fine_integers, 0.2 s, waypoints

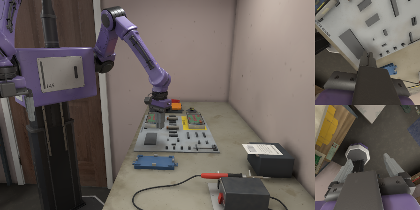R 415 -280 229, 0 0 -100, 0 -100 0, 94. L 494 253 89, 0 0 -100, 100 -1 0, 5. Base. Camera 1125 -410 439, -67 69 -27, 72 70 -1
41505,-28006,22891,31415,2,-15,9400,49374,25260,8852,22306,22086,39,542,0,0,0

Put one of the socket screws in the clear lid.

41506,-28032,22907,31412,0,1,9400,44268,27523,8839,16932,26544,-88,40,1,-2,1
